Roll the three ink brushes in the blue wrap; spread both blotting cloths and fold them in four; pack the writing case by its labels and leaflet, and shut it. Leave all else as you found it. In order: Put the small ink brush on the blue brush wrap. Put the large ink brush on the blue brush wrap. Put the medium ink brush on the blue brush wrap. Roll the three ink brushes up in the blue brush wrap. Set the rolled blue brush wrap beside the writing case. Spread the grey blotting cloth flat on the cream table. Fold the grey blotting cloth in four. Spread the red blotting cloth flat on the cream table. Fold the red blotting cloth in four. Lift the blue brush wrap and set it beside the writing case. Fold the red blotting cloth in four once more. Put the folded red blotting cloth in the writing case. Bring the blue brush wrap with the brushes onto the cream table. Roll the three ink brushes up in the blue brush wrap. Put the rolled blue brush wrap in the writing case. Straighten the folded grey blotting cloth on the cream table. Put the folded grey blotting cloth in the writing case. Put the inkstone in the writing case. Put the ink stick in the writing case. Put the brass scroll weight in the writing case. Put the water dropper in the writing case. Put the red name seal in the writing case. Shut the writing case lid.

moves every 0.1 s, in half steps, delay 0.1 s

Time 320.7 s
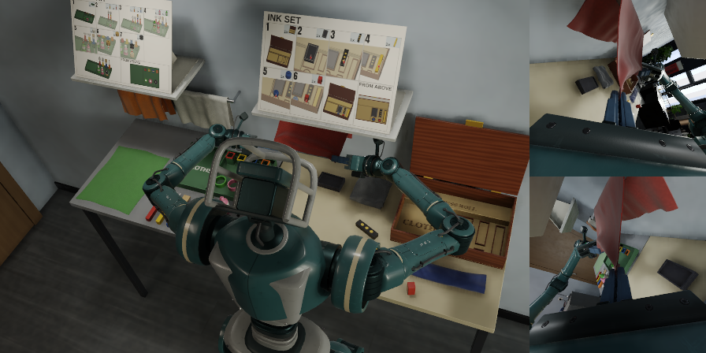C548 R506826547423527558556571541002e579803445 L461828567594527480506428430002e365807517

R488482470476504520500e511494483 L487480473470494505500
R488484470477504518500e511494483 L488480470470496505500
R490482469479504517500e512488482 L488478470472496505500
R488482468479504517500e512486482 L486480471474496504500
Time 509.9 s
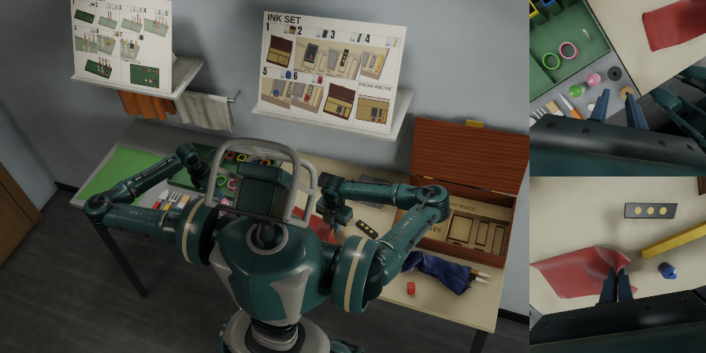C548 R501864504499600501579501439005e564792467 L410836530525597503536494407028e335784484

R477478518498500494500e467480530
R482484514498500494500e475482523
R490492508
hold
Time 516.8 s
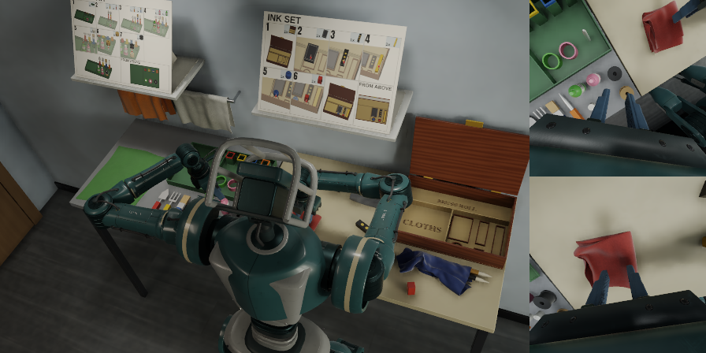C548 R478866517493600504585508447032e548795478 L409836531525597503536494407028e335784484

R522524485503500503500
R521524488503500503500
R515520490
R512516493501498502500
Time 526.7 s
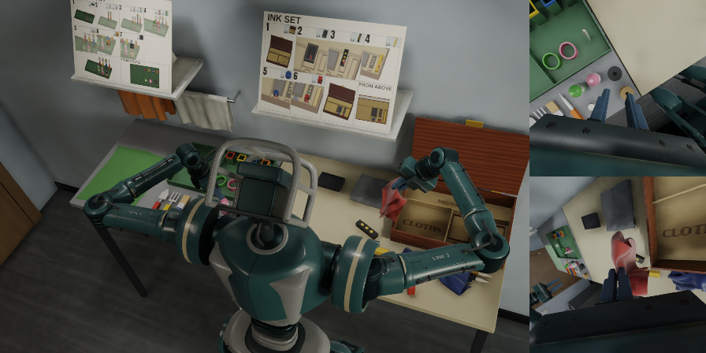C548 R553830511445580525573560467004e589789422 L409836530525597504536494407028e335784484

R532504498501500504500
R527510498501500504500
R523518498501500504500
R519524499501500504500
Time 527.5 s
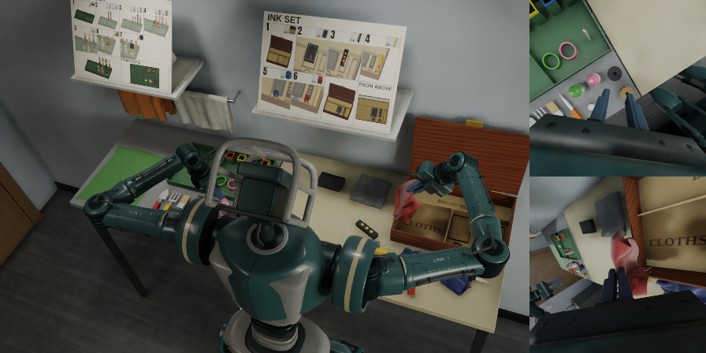C548 R563835511441577526570564468004e589792421 L409836530525597503536494407028e335784484

hold
hold
hold
hold
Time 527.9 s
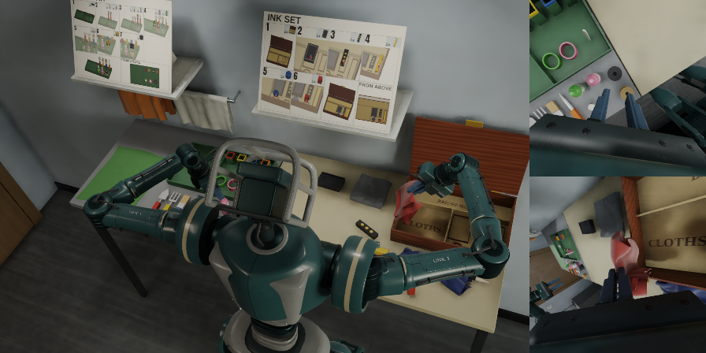C548 R563835511442577526570564468004e589792421 L409836530525597503536494407028e335784484

hold
R509500496
R518502491499500498500
R527504487499500496500
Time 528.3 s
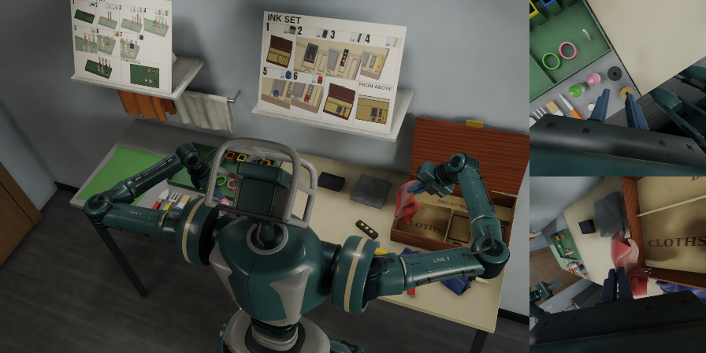C548 R564835510442577526570564468004e589792420 L409836531525597503536494407028e335784484

R530506488499500496500
R524506491
R517510493499500498500
R507518497
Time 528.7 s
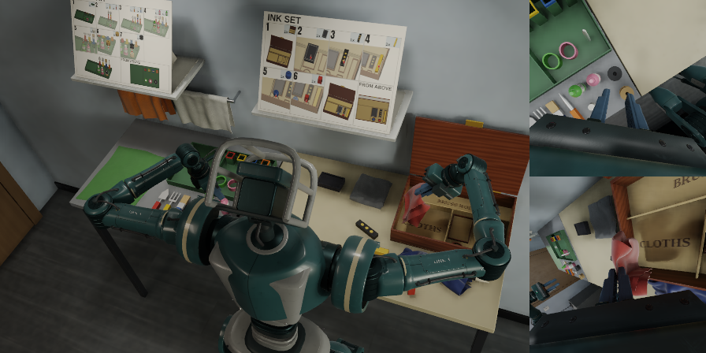C548 R569837508443578526571562468004e589792419 L410836530525597503536494407028e335784484

R500530500e499502498
R494536502
R493534503
R485528506
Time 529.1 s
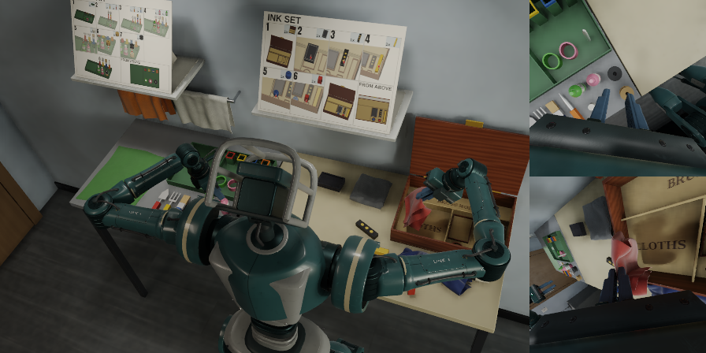C548 R569843508444579526572562468004e589793420 L409836530525597503536494407028e335784484

R477516511
R467508515
R463506516
R467508515
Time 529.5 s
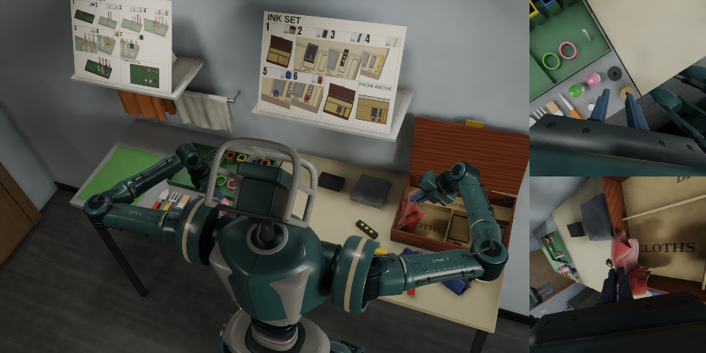C548 R564846510444579525572562468004e588795422 L409836530525597503536494407028e335784484

R476510509
R489514504
R500516500501500504500
R506520498502500506500
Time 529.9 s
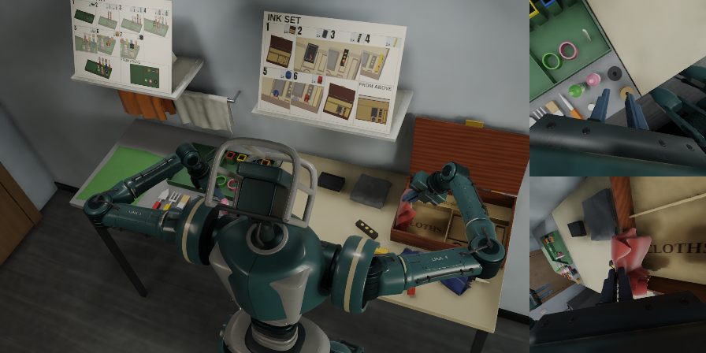C548 R560849512444579525572562468004e588796423 L409836530525597503536494407028e335784484

R509522496502500506500
R515524494503500503500
R519524493503500503500
R526524490501500504500
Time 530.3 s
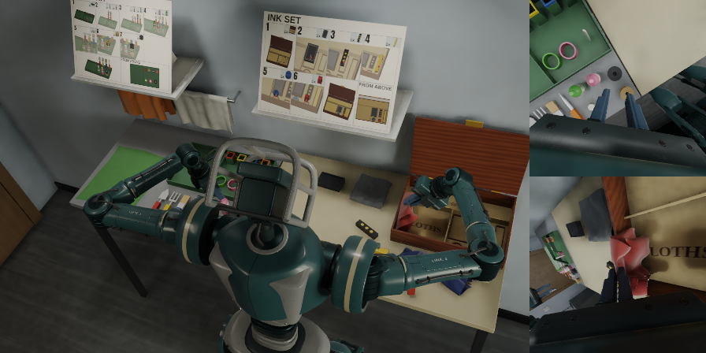C548 R562853511441576527570565469004e588799422 L409836530525597503536494407028e335784484

R527524487501500504500
R523520489
R518514491501500502500
R511508496
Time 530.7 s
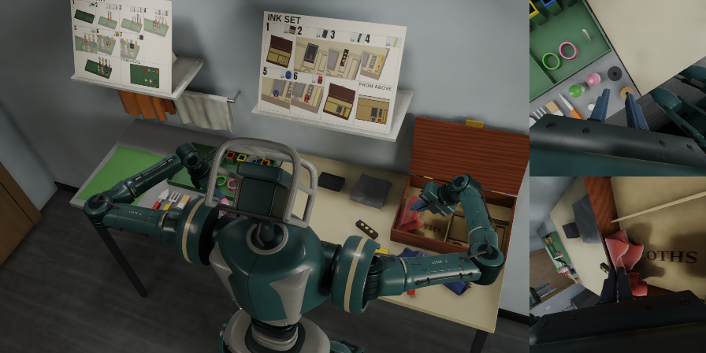C548 R567858509439575528568567470004e587801421 L410836530525597503536494407028e335784484

hold
hold
hold
hold
R509498496
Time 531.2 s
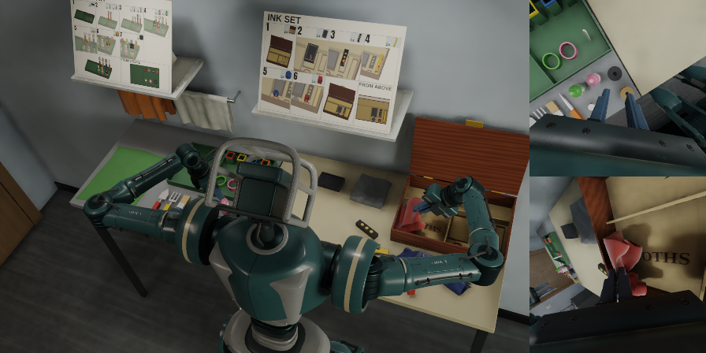C548 R568858509439574527568567469004e587801421 L409836530525597503536494407028e335784484

R520496492
R530494488e503488490
R531496486
R531496486
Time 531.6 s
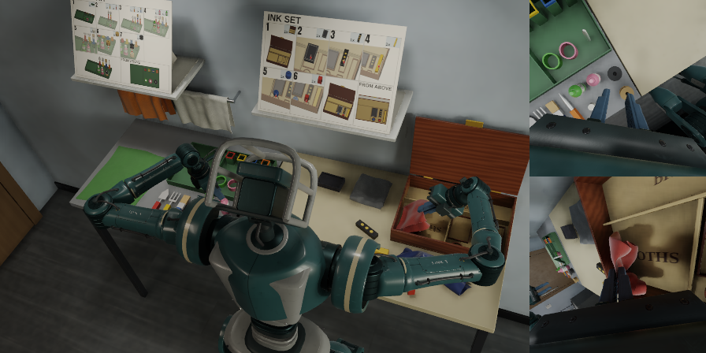C548 R573857506439574528568567470004e588799420 L409836530525597503536494407028e335784484

R532498488
R530502488
R525510488
R523516489
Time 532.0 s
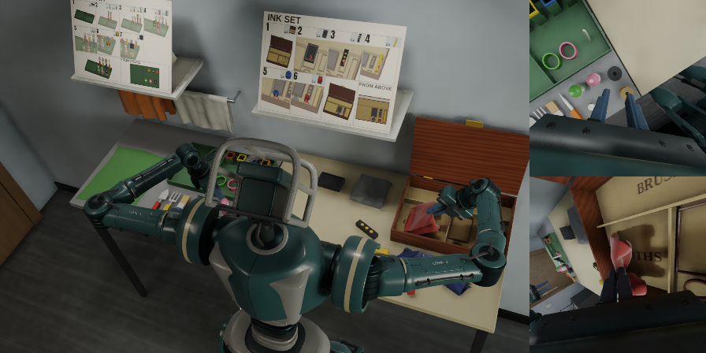C548 R579858504439574528568567470004e588799420 L409836530525597503536494407028e335784484

R522520489
R517520493
R513516495
hold
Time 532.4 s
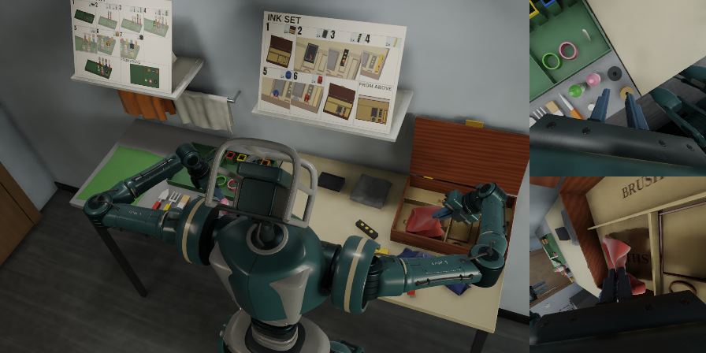C548 R583862502439574527568567469004e587801420 L410836530525597503536494407028e335784484

hold
R500500500
hold
R500502500
R504510499
R507520497
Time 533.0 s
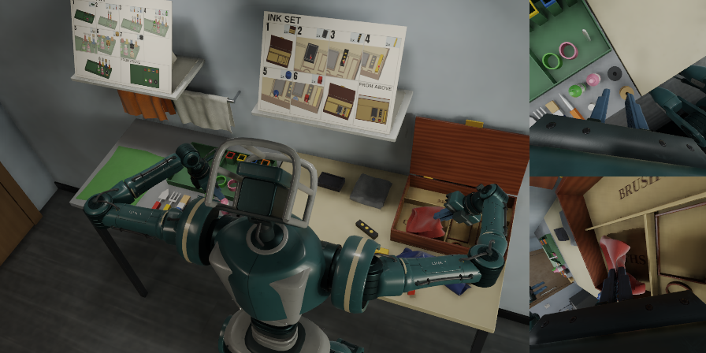C548 R583862502439574527568567469004e587801421 L409836530525597503536494407028e335784484

R509528496
R507528497
R502524499
R498522501
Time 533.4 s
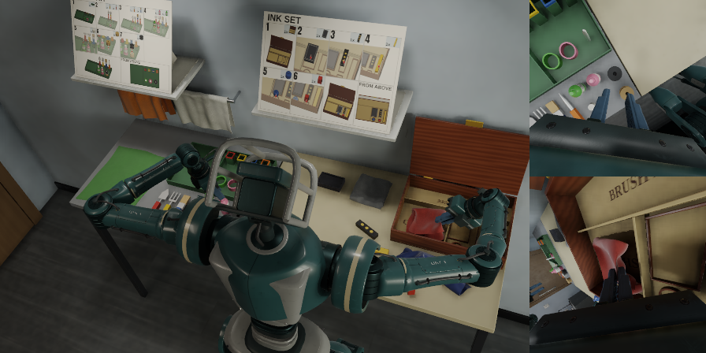C548 R585868501439574527568567469004e586804422 L410836530525597503536494407028e335784484

R496520501
R493518503
R493512503
R493510503
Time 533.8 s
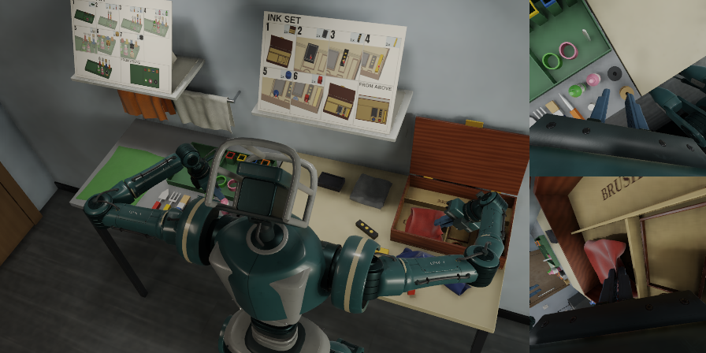C548 R584872502439574527568567469004e586805423 L409836530525597503536494407028e335784484

hold
hold
hold
R494484502
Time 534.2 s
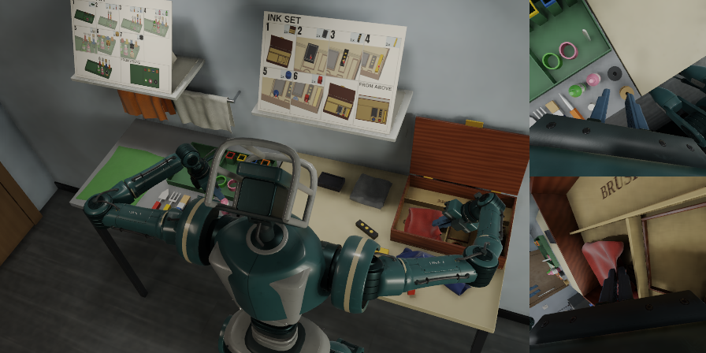C548 R583872502439574528568567470004e585806423 L409836530525597503536494407028e335784484

R490466506499500498500
R485448510e511470489
R481442512499500496500
R479438512
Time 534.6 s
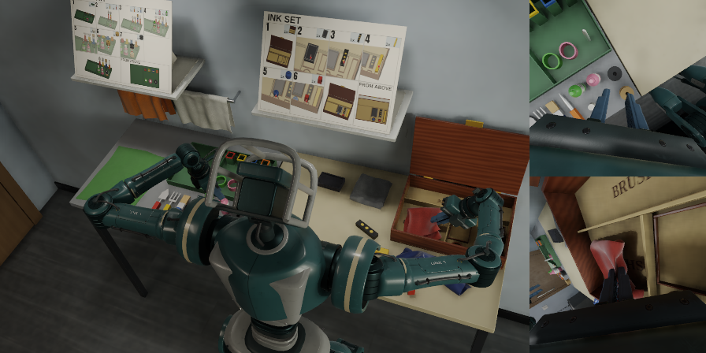C548 R581865503440575527569566469004e587801421 L409836530525597503536494407028e335784484

R477438513499500498500
R477438511499500498500
R477436511499500496500
R474434510498500494500
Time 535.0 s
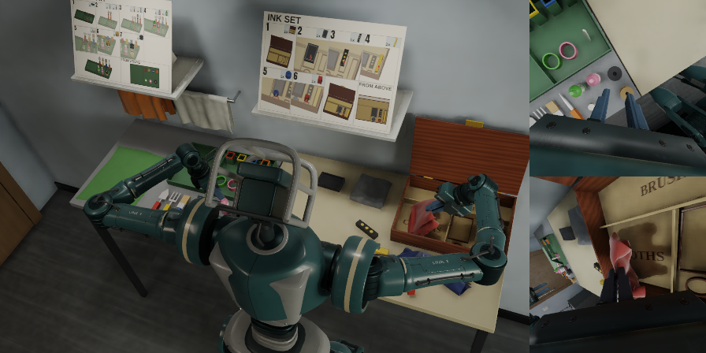C548 R576852506442577527570564468004e588796419 L410836530525597503536494407028e335784484

R472434511
R471438514497500497500
R469444514497500497500
R465454516499498496500
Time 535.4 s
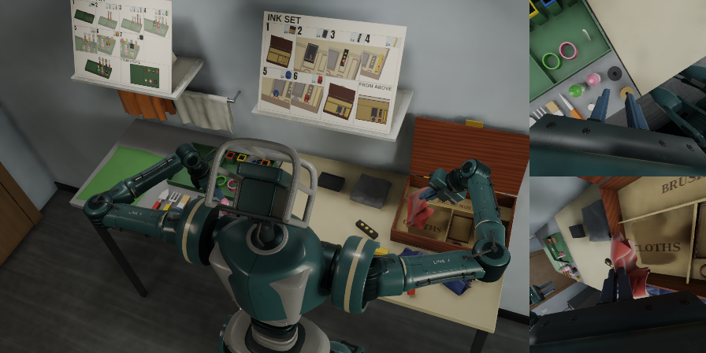C548 R571839509445579525572561467004e589792420 L410836530525597503536494407028e335784484

R463466516499498496500e500482515
R456482519499500496500
R445490524499500496500
R436496527499500496500
